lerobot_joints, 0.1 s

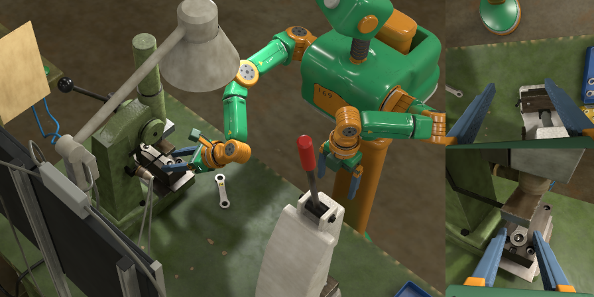R joints 101 6 -121 60 68 -98 -59, 506 -234 1023, 29 -76 -58, -94 -35 -1, 42. L joints 146 38 -120 94 132 -96 47, 335 167 1133, 0 0 -100, 0 100 0, 80. Torso joints 823. Camera 1261 683 2582, -44 -43 -79, -69 73 -1
{"right_j1.pos": 101.4, "right_j2.pos": 6.1, "right_j3.pos": -121.3, "right_j4.pos": 59.7, "right_j5.pos": 67.9, "right_j6.pos": -98.0, "right_j7.pos": -59.3, "right_grip.pos": 53, "left_j1.pos": 145.6, "left_j2.pos": 37.7, "left_j3.pos": -120.2, "left_j4.pos": 94.4, "left_j5.pos": 131.7, "left_j6.pos": -95.8, "left_j7.pos": 47.2, "left_grip.pos": 100, "t1.pos": 823.0}

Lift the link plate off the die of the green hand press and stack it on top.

{"right_j1.pos": 101.2, "right_j2.pos": 6.2, "right_j3.pos": -121.3, "right_j4.pos": 59.6, "right_j5.pos": 67.8, "right_j6.pos": -97.9, "right_j7.pos": -59.2, "right_grip.pos": 53, "left_j1.pos": 145.6, "left_j2.pos": 37.7, "left_j3.pos": -120.2, "left_j4.pos": 94.5, "left_j5.pos": 131.7, "left_j6.pos": -95.8, "left_j7.pos": 47.2, "left_grip.pos": 100, "t1.pos": 823.0}
